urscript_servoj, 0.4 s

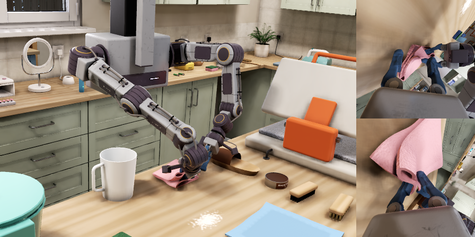R joints 73 -14 27 17 17 -92 -89, 390 -18 32, -64 35 -69, -75 -8 66, 4. L joints 104 9 5 99 -40 2 -162, 390 66 48, 19 -71 -68, 33 -60 72, 50. Torso joints 686. Base. Camera 1371 -933 671, -71 63 -31, 65 76 6
servoj([1.2749, -0.2416, 0.4688, 0.2887, 0.3022, -1.6031, -1.5610]) # right
rq_move(240) # right
servoj([1.8223, 0.1501, 0.0833, 1.7333, -0.6964, 0.0358, -2.8268]) # left
rq_move(76) # left
set_torso([0.686])
set_base([0.000, 0.000, 0.0000])

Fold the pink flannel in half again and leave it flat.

servoj([1.3621, -0.1913, 0.5433, 0.4543, 0.4004, -1.4659, -1.6397]) # right
rq_move(253) # right
servoj([1.8178, 0.1501, 0.0835, 1.7297, -0.6967, 0.0361, -2.8276]) # left
set_torso([0.687])
